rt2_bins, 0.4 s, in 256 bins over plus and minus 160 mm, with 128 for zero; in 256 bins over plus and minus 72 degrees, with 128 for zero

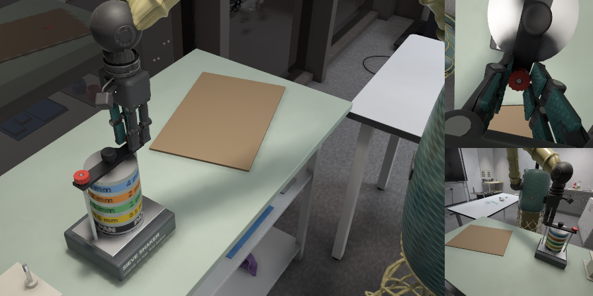R 726 135 251, -1 0 -100, 96 -27 -1, 25. Base. Camera 274 795 860, 28 -72 -64, -93 -37 1

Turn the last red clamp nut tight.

0 129 127 128 128 128 180 164 128 128 128
